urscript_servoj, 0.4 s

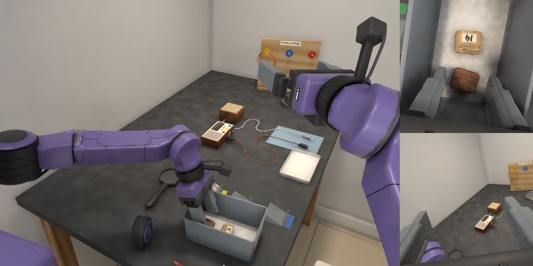R joints 144 101 67 121 100 42 -16, 509 -335 465, 85 52 -7, 52 -85 -8, 94. L joints 81 -13 88 44 73 81 -64, 537 -181 48, -4 -33 -94, -100 9 1, 51. Torso joints 717. Camera -11 -361 655, 80 29 -53, 34 -94 0
servoj([2.5183, 1.7650, 1.1765, 2.1190, 1.7377, 0.7256, -0.2810]) # right
rq_move(0) # right
servoj([1.4071, -0.2279, 1.5323, 0.7666, 1.2792, 1.4170, -1.1147]) # left
rq_move(117) # left
set_torso([0.717])

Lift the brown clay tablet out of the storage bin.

servoj([2.5184, 1.7654, 1.1762, 2.1190, 1.7389, 0.7252, -0.2823]) # right
servoj([1.3662, -0.2567, 1.5201, 0.7195, 1.2696, 1.3734, -1.1118]) # left
